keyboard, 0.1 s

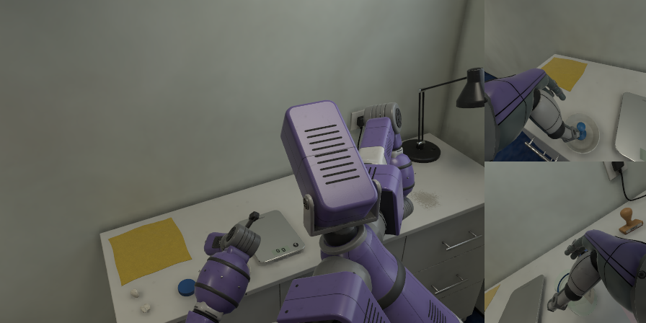R 241 977 1166, -92 39 5, 6 0 100, 90, tips 15 -6 124, 21 99 126, 4 100 126, -13 100 122. L -112 927 925, 18 88 44, 93 0 -37, 40, tips 15 -9 125, 15 -84 126, 7 -44 74, -10 -41 66. Camera 1078, -4 56 83, 100 7 0

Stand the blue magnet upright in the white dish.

R> d8 r9 q1 l3 L> r6 s1 x1
